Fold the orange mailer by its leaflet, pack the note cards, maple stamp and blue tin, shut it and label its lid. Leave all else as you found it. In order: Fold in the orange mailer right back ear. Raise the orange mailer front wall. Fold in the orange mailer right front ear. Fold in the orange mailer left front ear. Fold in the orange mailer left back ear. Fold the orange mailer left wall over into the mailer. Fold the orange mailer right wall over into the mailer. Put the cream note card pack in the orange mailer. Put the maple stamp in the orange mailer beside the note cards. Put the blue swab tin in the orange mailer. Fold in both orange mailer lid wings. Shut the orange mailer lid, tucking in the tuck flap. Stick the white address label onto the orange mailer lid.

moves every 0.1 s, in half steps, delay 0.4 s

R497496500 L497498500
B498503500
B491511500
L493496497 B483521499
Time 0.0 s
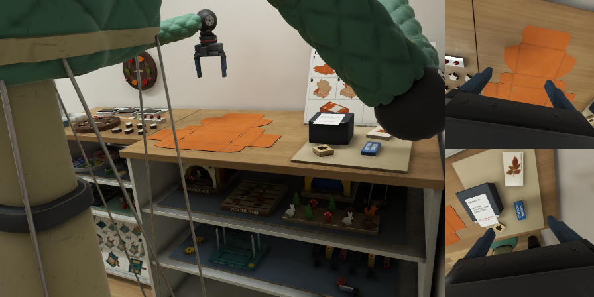C520 R599554505500600500587500450110e567544391 L480560632500600500587500450110e367518576

R488490496 B476531499
B470539499
B465545499
B462549499
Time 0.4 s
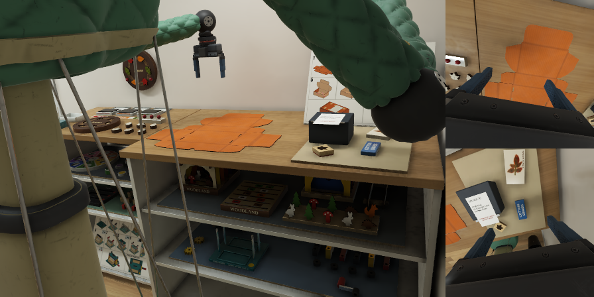C520 R595555505499600500587501450110e561544390 L476561631499600500587501450110e360518575

B464547499
B465546499
B469540499
B474533500
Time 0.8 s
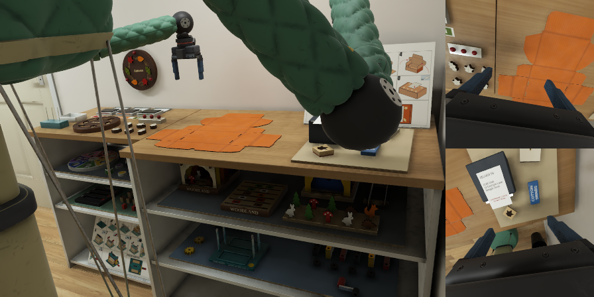C520 R569553500500600500586500450110e538544386 L450560627500600500586500450110e337518572

B482523500
B490512500
hold
hold
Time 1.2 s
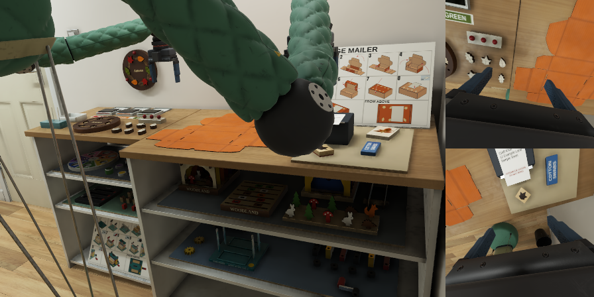C520 R550553498500600500586500449110e520544384 L431561625500600500586500449110e321518570

hold
hold
hold
hold
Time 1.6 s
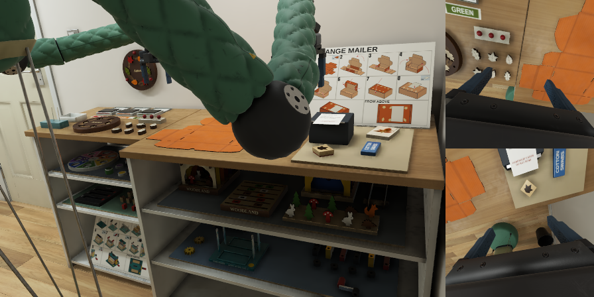C520 R544554497500600500586500449110e511544383 L426561624500600500586500449110e313518568

hold
hold
hold
hold
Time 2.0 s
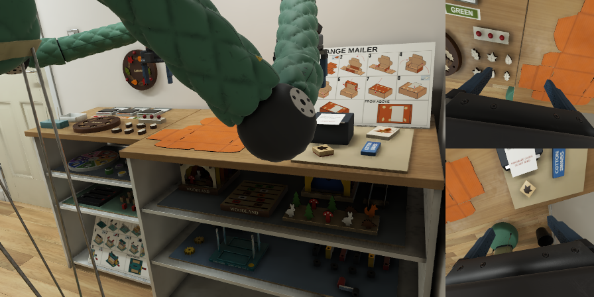C520 R544554496500600500586500449110e511544383 L426561624500600500586500450110e312518568

R493500517500500500491e517488520 L510502490500512497500
R486506539500498500471e534472530 L523504481503524493495
R482512564e549458544 L532508477503530490500
R479518584502498499467e558448559 L535510477501534492492
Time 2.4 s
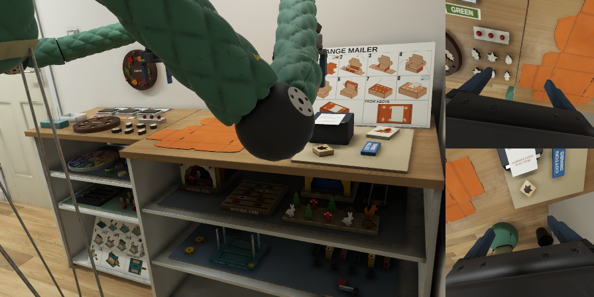C520 R544554496500600500586500449110e511544383 L426561624500600500586500449110e312518568

R476522596e558446574 L537510476501534492500
R476524601500498500479e549450585 L538508475503534490497
R478522600e519478598 L536510474503534490500
R476522601503498500482e488502607 L536508474503534490497
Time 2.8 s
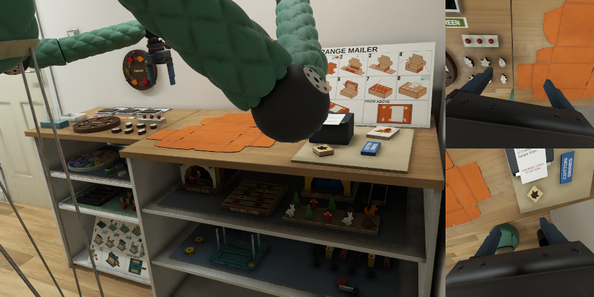C520 R542556507500600500587500450071e518538387 L432562620505600501576497435102e313518568

R474528600503496500500 L536508474503534490500
R474534598502496499488 L537508473503536490497
R476542594 L537512473501534492500
R477550591502498499496 L537512473503534490500
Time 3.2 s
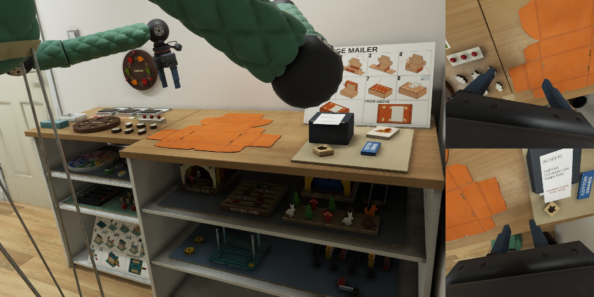C520 R537563531500600499587500452022e526530407 L442566614512599501553494416096e317520568

R479554587 L536512474503534490500
R478558582502498499495 L537514473503534490496
R479564577 L539518472503534490500
R484560566502498499500 L537520473501534492500
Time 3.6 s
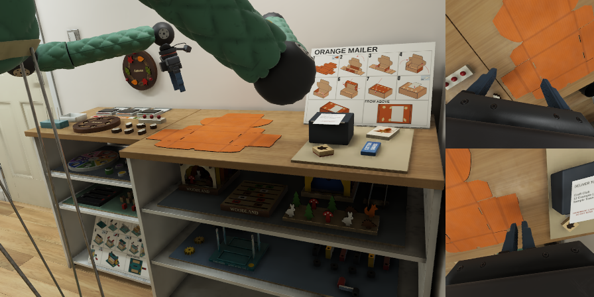C520 R533573552500600499589500453002e520532427 L451569609518598498529493404093e321521567

R487548547 L537522473501534492500
R491530529 L536524471503534490497
R495514511 L536530471503534490500
R497502502 L536532471503534490500
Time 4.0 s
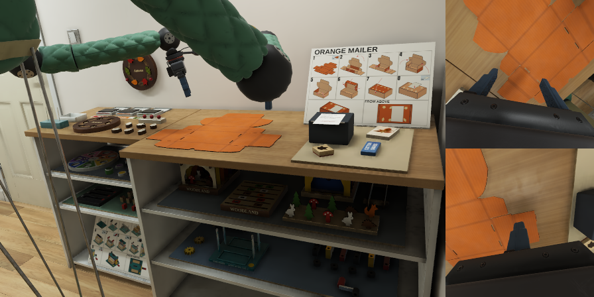C520 R530585568500600500589500454000e514533439 L458572604523597495506494400089e324522566

L538536470503534490500
L536538474504532492500
L531536478503528493500
L521526485501520494500
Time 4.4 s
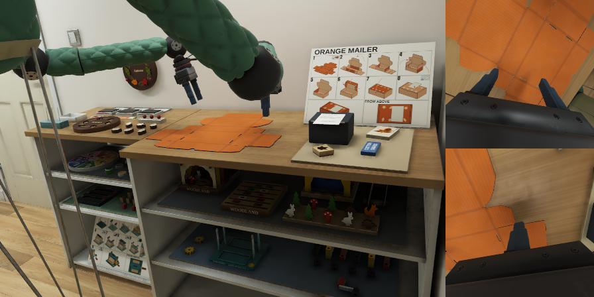C520 R528592573500600500589500455000e509534447 L468580597528595489476496403086e331524564

L509514489500512497500
L501502494
hold
hold
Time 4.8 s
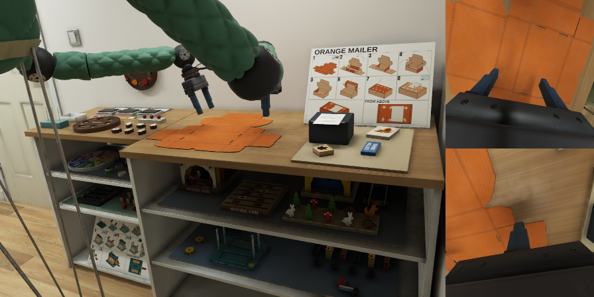C520 R528592573500600500589500455000e509534447 L474587593530594485458499409086e336526562

hold
hold
R496494498 L496496498
L494494499
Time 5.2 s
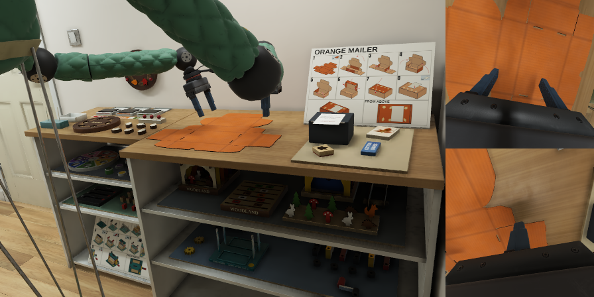C520 R528592573500600500589500455000e509534447 L475589592530594484455500411086e338526561

R496494498
hold
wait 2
R498512501 L499512498
R498530501 L500528500
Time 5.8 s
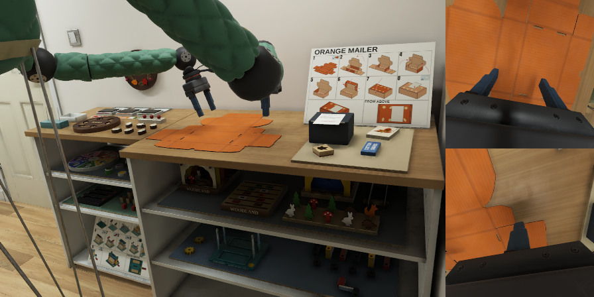C520 R528591573500600500589500455000e509534447 L475588592530594484455500411086e337526561

R498548504500498500500 L500546500
R500556503 L500556503502498499500
R498546504 L500556503e529510486
R497532502500500500500 L500548500
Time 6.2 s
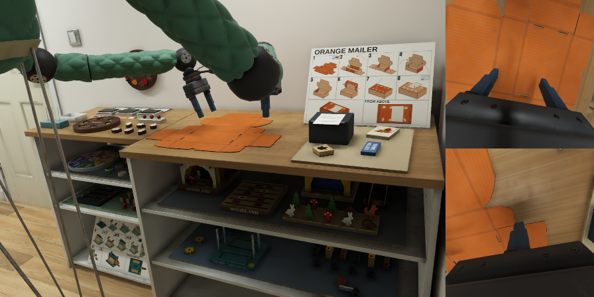C520 R528594574500600500589500455000e509534447 L475591592530594484455500411086e337526561

R498518501 L499532498
R497510500 L496522498
R494504499 L497512500
R494500502
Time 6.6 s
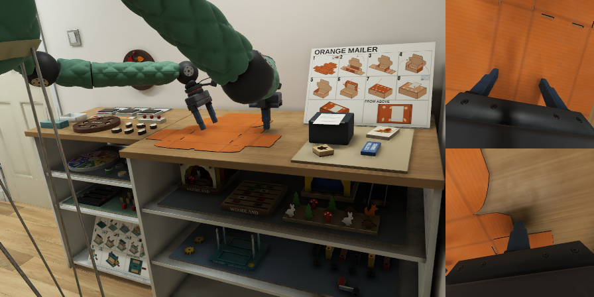C520 R528606575500600500590500456000e505536450 L475604593531594485456500410086e341530557

R491500504
R487500507
R485498506
R485498506
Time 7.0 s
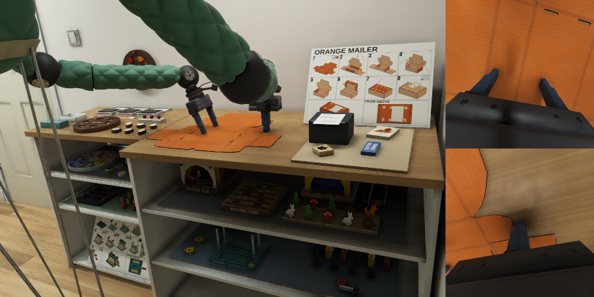C520 R528607575500600500590500456000e504536450 L476606593531594485455500410086e342530557

R485494506
R486490505
R486484505 L498512497
R486478505
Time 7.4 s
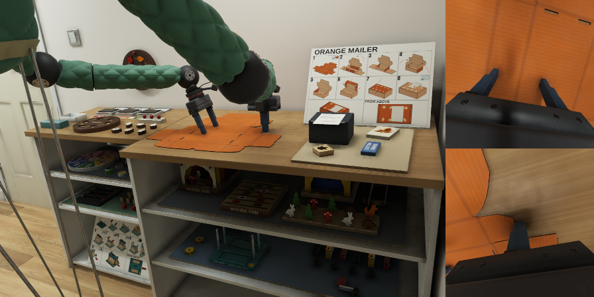C520 R527607575501600500589499455000e503536451 L476606593530594485455500410086e342530557

R486474505503498508500
R484470504507498513500
R482470506508500519500
R479470508511500522500
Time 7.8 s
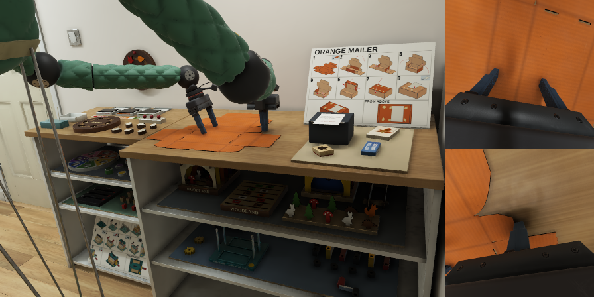C520 R526605576501600499590499455000e504536451 L475606593530594485456500410086e341530557

R475474510510500517500
R469482512507500513500e493496517
R457488519
R446494524
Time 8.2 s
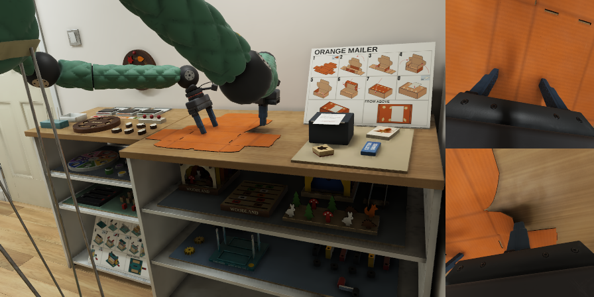C520 R524599577490599505589511456000e504536450 L475606593530594485456500410086e341530557

R447492526
R450498523
R452510522502492499500
R456520522503484500500
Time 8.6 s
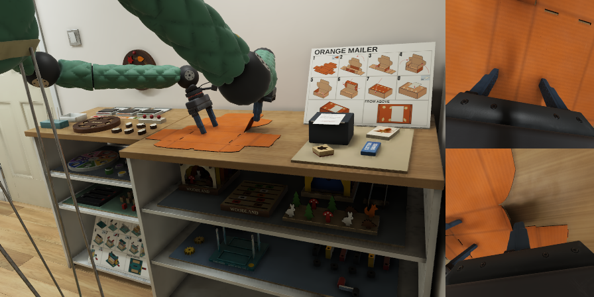C520 R516597580484599507588517457000e503537451 L475606593530594485456500410086e342530557

R467528516504478499500
R477532512503474498500
R486528508504472495500
R491516504504468495500
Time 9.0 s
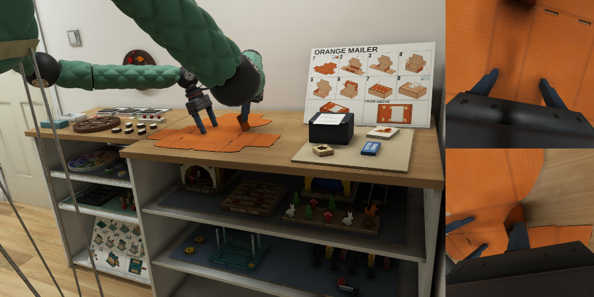C520 R506599586484598507591518462000e498538456 L475606593531594485456500410086e342530557

R496484501507466500500
R493454500510466503500
R487430499511466505500
R483424500511464505510 L499508496
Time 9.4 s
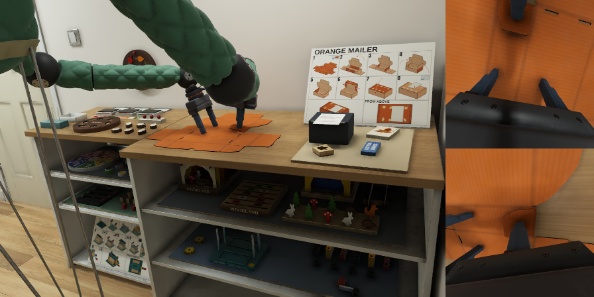C520 R503605588485599507597516483000e496537458 L475606593531594485456500410086e342530557

R486448501511464505509 L499494496
R486480501510468503515 L499478491
R488494497510468500500 L489458471503500500500
R486494495511468502515 L478450449505500504500
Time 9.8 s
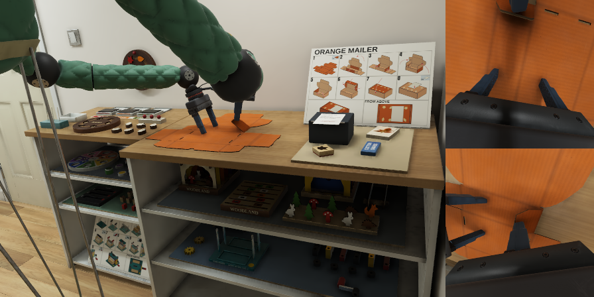C520 R501592588481598510598518510000e501535456 L475606593531594485456500410086e341530557

R485492493511468502500 L471462425506500508500
R485494493510468500510 L467478413507498510500
R485502496510468500500 L469488409507498510500
R484508499510468500511 L473494411508500511500
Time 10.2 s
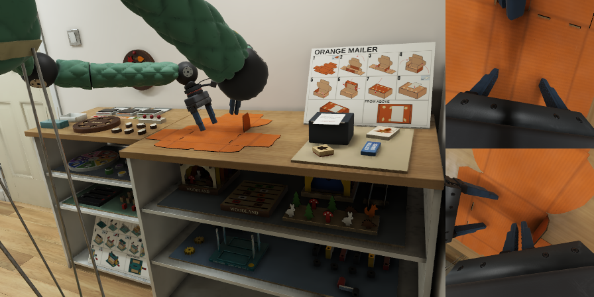C520 R498590588477596512592518535023e503535454 L473599588529595487456501410086e336530558

R486512498512468499500 L486502409509500516500
R486514498512468499513 L503506412511500519500
R483518497512468499500 L516512419512500521500e563504489
R482522496510468497513 L521514433512500521500
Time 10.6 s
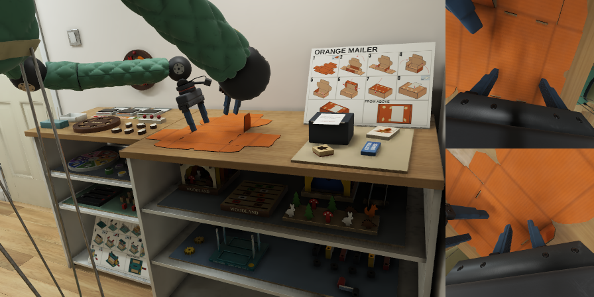C520 R495591587473595513580515558044e504534453 L467596568522597493457503410086e329533556

R481524494510468497500 L519510452509500516500
R480524497510468497510 L513508466505500511500
R480522497510472497500 L502502486504500505500
R482518498509476499500
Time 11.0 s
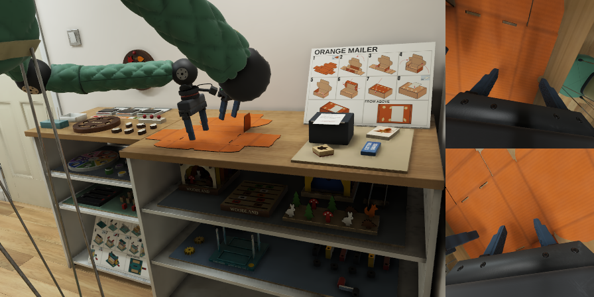C520 R492595587471595514564508576070e504535452 L469599552508600502456505410086e339534554

R489508498504486499500
R494500499502496499500
hold
hold
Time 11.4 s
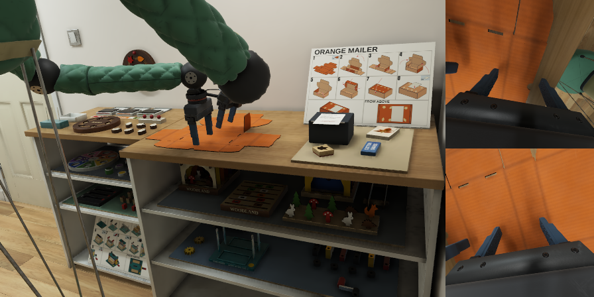C520 R488601587469594515546501589080e503536452 L471600547503600505456506410086e344535552

R494512499 L497510502498500501500
R493528500 L495524504
R493532500 L495526504
R496524501 L497520502
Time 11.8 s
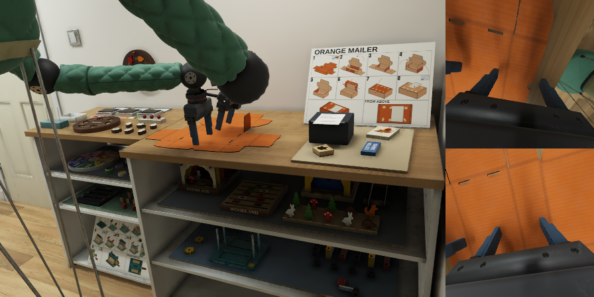C520 R488601587469594515544500590080e503536452 L471600547503600505456506410086e344535552

R496518498 L497514500
Re491496519 L498510501
L501504504
L503502508
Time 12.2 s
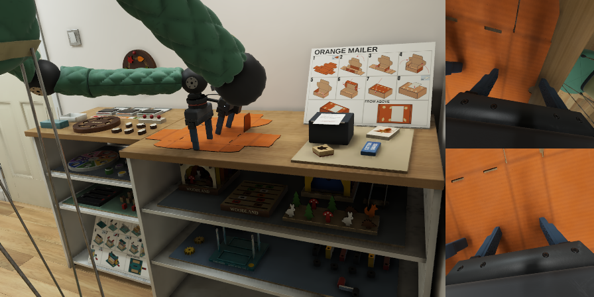C520 R488606587469594515544500590080e501537453 L471605548502600504456505410086e344536551

L505500511
L505500514
L504498512
L501498509503500498497
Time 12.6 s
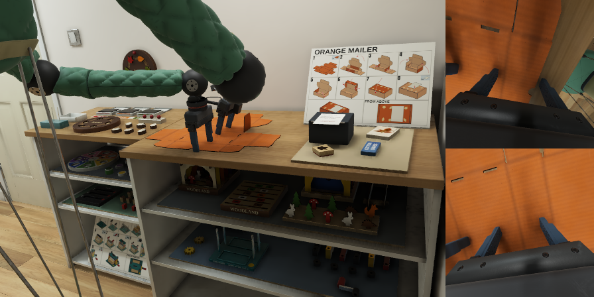C520 R488606587469594515544500590080e502536453 L471607548502600503456504410087e345536550

L501492509
L501484509
L501474509
L503468510
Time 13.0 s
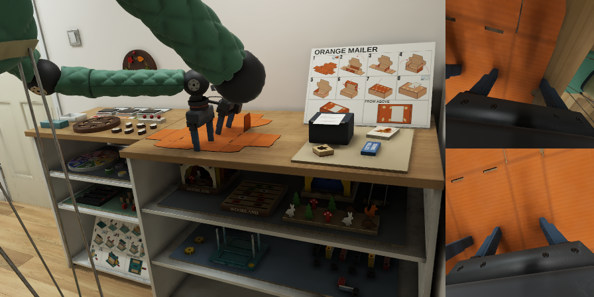C520 R488606587469594515544500590080e502536454 L472607549502600503456503410087e345536551

L505462514
L505462514
L496478495
L487502475
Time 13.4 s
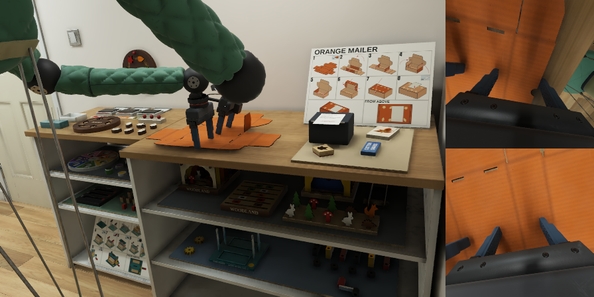C520 R488606588469594515544500590080e502536454 L472603550502600504456504410086e345535552

L487528475
L493540490
L498530501
L502512506500500500500
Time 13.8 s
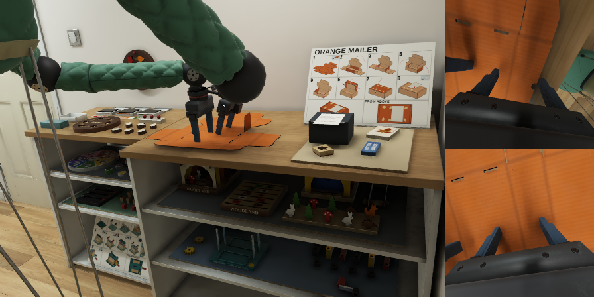C520 R488606588469594515544500590080e502536453 L471600549502600504456505410084e344535552

L504500512
L506496515
L505492514
L503484508
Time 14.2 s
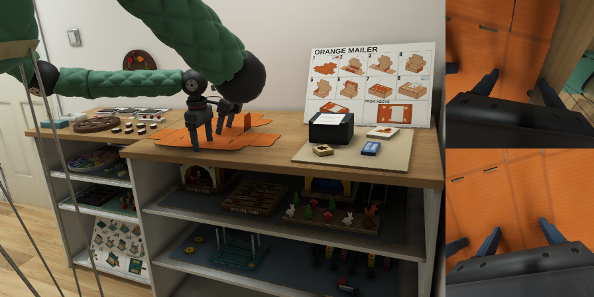C520 R488606588469594515544500590080e502536453 L471607548502600504456505410084e344536550

L501476509
L503472510
L504470512
L505466514
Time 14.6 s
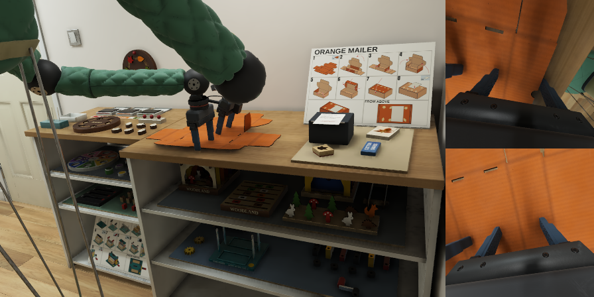C520 R488606588469594515544500590080e502536454 L472605550502600504456504411085e345536551

L507464517
L508466519500500497500
L508468521496500488500
L508472521492498479500e477496509
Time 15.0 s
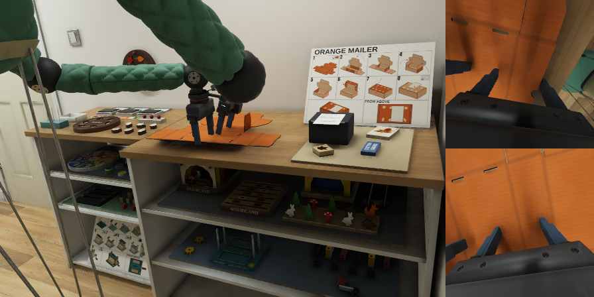C520 R488606588469594515544500590080e502536454 L473600552502600504456504410085e346534552

L508480524488498474500
L508492524486500471464
L499516508482502471500
L489538491481502474460
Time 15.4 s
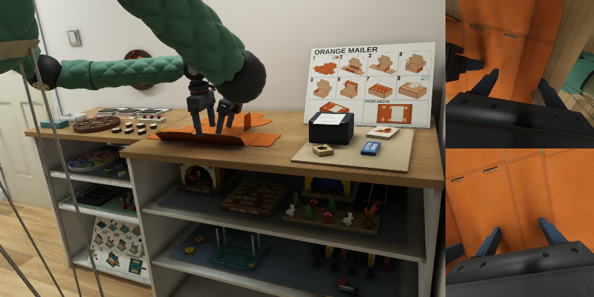C520 R488606588469594515544500590080e502536453 L475594556510600501456505410084e343532555

L488546487484502477465
L491544491488502479473
L495532496493500487500
L498522497496500495485
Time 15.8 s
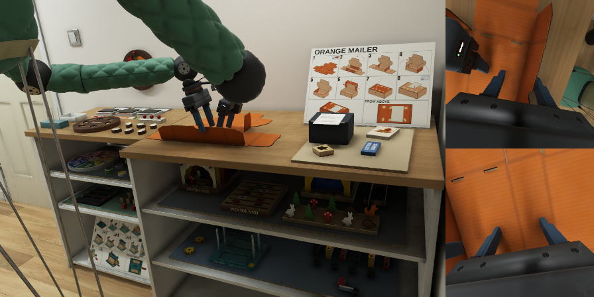C520 R488606588469594515544500590080e502536453 L475597557529595487456501410041e333537552

L499512498
L498510497
L498512497
L498514497
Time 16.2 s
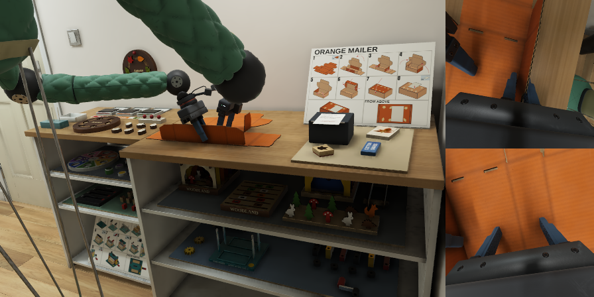C520 R488606588470594515544500590080e502536453 L474604556538591482456500410003e329541548

L498516497
L498520497
hold
hold
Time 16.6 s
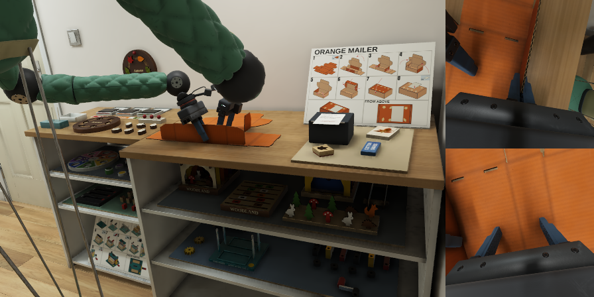C520 R488606588470594515544500590080e502536454 L474604556538591482456501410003e329541548

R496496495 L499516498
R497474492 L499510498
R508442480499500498500
R521420460
R534432434499500496500
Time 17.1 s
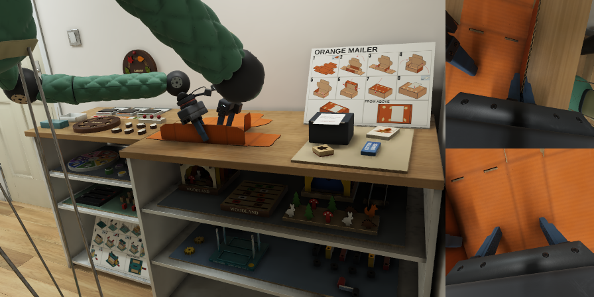C520 R488606588470594515544500590080e502536454 L474604556538591482456501410003e329541548

R541454414498500494500
R544466404495500494500
R544468404496500495500
R540476402496500495500
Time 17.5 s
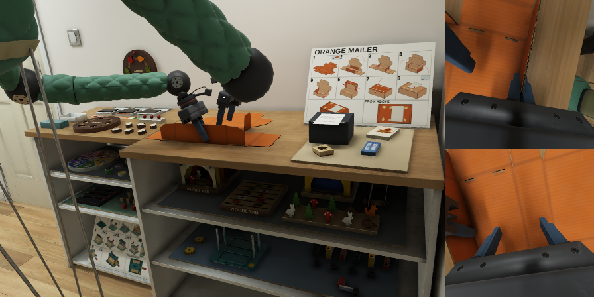C520 R490596583471594514544500590080e507535448 L474604556538591481456500410003e329541548

R530486405
R515514418498498497500
R502540442
R500554480498500501500
